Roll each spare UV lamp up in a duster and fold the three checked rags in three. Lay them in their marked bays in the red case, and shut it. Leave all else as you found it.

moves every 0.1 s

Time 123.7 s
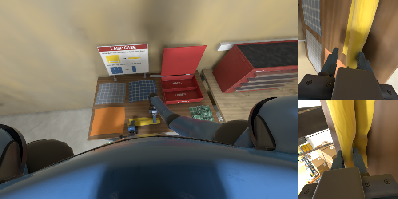C562 R512722311507571430493571570024e536641289 L465717305492570571507571430046e413640219 E494563

R500502499509500501500 L500500504492500499496
R501502498511500501500 L501500505490500499500
R501502498512500502500 L502500506489500499494
R500503498513500502500 L502500507487500498500
R500503499513500501500 L501500507486500498497
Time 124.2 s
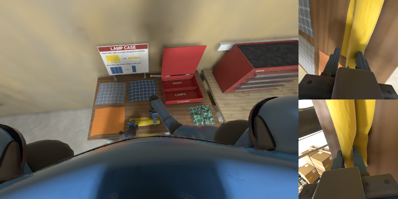C562 R512723311505584447491554584024e542646275 L465717308494583555509555417040e423642215 E494563

R500502499513500501500 L501500508485500499500
R500502499514500502500 L501500508485500499497
R500503498514500502500 L501499507485500498500
R500503498514500502500 L501499507484500498500
R500502499514500501500 L501499507484500499500
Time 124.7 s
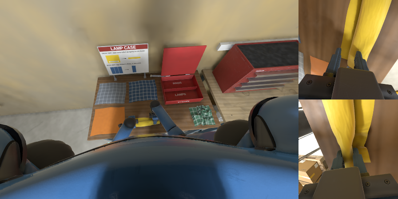C562 R512724310503596471490529595024e549649260 L466717312497596529510529405034e436646223 E494563

R500502499513500501500 L501499507486500499496
R500502499513500501500 L501499506487500499500
R500503499513500502500 L501498506488500499500
R500503498512500502500 L501499505489500499500
R501503498510500501500 L500499504491500499500
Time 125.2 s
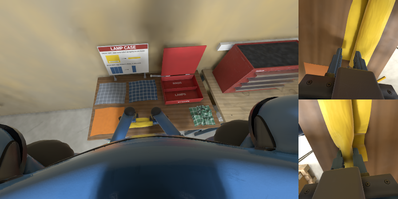C562 R512725310500600495489505599024e556649248 L466716315500600505510505401030e443649236 E494563

L500499502495500499500
R500502499502500500500 L500500500498500500497
L500500500500500500497
L500500500501500500497
R500502500499500500500
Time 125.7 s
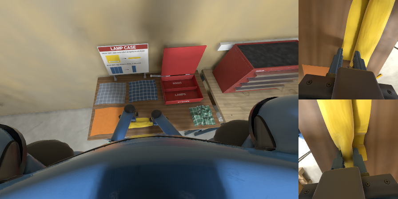C562 R512725310500600501489499599024e558648246 L466716315500600500510500401027e444649239 E494563

L500500500500500500500
hold
hold
R500500500500500500500
hold
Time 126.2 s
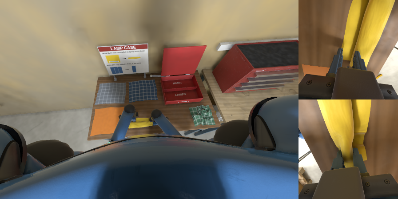C562 R512725310500600501489499599024e558648246 L466716316500600500510500401027e443649239 E494563

L500499500
hold
hold
R500500500
hold
hold
R500500500
R500500500500500500516 L500500500
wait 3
